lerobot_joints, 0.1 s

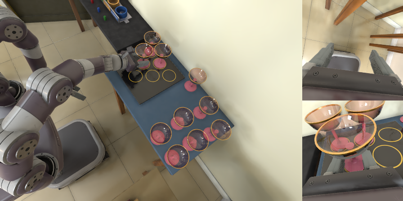R joints -30 34 37 62 66 -32 132, 673 37 844, 90 -4 -42, -4 -100 0, 44. L joints 14 9 73 111 -40 -41 -149, 304 154 628, 40 -33 -85, 6 -92 39, 94. Torso joints 524. Base. Camera 367 -372 1515, 28 27 -92, 82 -56 9
{"right_j1.pos": -29.7, "right_j2.pos": 33.6, "right_j3.pos": 37.5, "right_j4.pos": 61.7, "right_j5.pos": 66.4, "right_j6.pos": -31.7, "right_j7.pos": 132.1, "right_grip.pos": 47, "left_j1.pos": 14.3, "left_j2.pos": 9.1, "left_j3.pos": 73.4, "left_j4.pos": 111.0, "left_j5.pos": -40.2, "left_j6.pos": -40.8, "left_j7.pos": -148.8, "left_grip.pos": 100, "t1.pos": 523.7, "forward.pos": 0.0, "left.pos": 0.0, "turn_left.pos": 0.0}

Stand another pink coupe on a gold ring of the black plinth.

{"right_j1.pos": -30.3, "right_j2.pos": 31.3, "right_j3.pos": 39.0, "right_j4.pos": 63.3, "right_j5.pos": 65.8, "right_j6.pos": -32.5, "right_j7.pos": 133.3, "right_grip.pos": 47, "left_j1.pos": 14.3, "left_j2.pos": 9.0, "left_j3.pos": 73.5, "left_j4.pos": 111.0, "left_j5.pos": -40.2, "left_j6.pos": -40.9, "left_j7.pos": -148.9, "left_grip.pos": 100, "t1.pos": 523.7, "forward.pos": -0.2, "left.pos": -0.2, "turn_left.pos": 0.0}
